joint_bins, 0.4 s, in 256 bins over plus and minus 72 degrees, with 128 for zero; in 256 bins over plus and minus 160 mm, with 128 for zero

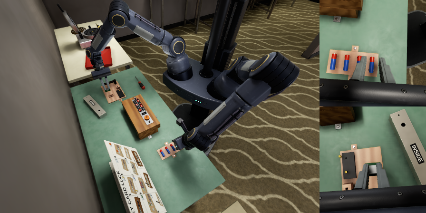R joints 25 44 -41 85 46 65 35, 405 -481 78, 21 43 -88, 90 -44 0, 15. L joints 5 51 4 99 7 43 61, 437 94 56, -20 -47 -86, -92 40 0, 25. Torso joints 436. Base. Camera 805 262 783, -51 -40 -76, -60 80 -1

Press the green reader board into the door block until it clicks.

102 110 124 153 122 116 141 0 128 128 128 128 128 128 128 59 128 128 128 128
